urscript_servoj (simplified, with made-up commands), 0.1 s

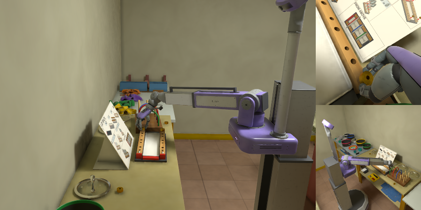R joints 38 81 192 37 -70 -78, 663 -340 905, 0 0 -100, 86 51 0, 24, tips 14 27 122, 23 66 123, 5 67 123, -8 29 64, -17 31 56. Torso joints 707. Base. Camera 596 1578 1659, -2 -96 -29, -100 1 2
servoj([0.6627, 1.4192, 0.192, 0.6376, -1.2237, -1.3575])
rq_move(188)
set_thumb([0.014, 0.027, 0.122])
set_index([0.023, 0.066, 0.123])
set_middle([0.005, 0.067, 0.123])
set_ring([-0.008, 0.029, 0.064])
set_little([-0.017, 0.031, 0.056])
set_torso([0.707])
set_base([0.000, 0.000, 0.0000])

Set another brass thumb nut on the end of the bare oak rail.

servoj([0.6561, 1.4172, 0.183, 0.6207, -1.1625, -1.2703])
rq_move(228)
set_thumb([0.015, 0.038, 0.119])
set_index([0.023, 0.063, 0.122])
set_middle([0.006, 0.061, 0.121])
set_ring([-0.008, 0.029, 0.062])
set_little([-0.016, 0.031, 0.058])
